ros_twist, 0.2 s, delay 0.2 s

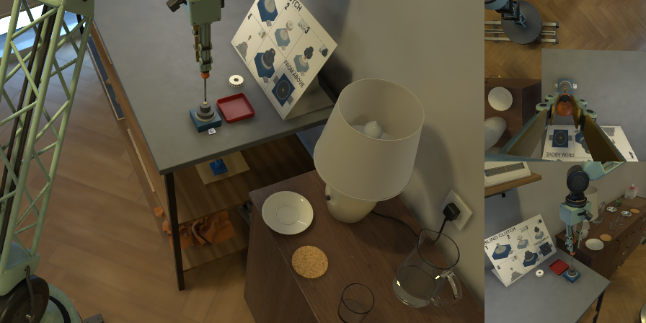R 644 565 260, 2 0 -100, 9 100 0, 31. Camera 251 -539 1266, 27 56 -78, 92 -39 4

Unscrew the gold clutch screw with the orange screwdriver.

twist: {linear: {x: 0.005, y: 0.004, z: -0.002}, angular: {x: -0.01, y: 0.00, z: -1.51}}
gripper: {position: 0.000}
